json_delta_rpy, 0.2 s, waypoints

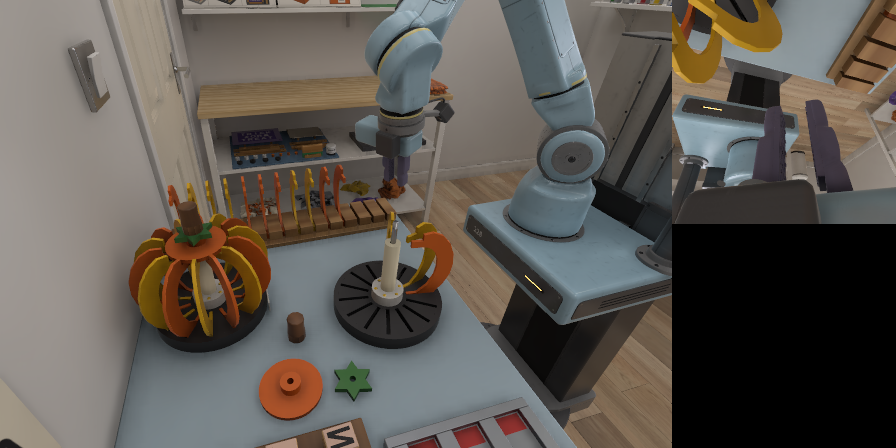R 448 30 1039, -12 -7 -99, 50 -87 0, 16. Camera 705 519 1311, -24 -79 -56, -96 28 1

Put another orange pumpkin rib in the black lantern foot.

{"arm": {"position": {"x": 15.6, "y": -60.4, "z": 1.3}, "rotation": {"roll": -0.5, "pitch": 0.1, "yaw": 20.5}}}
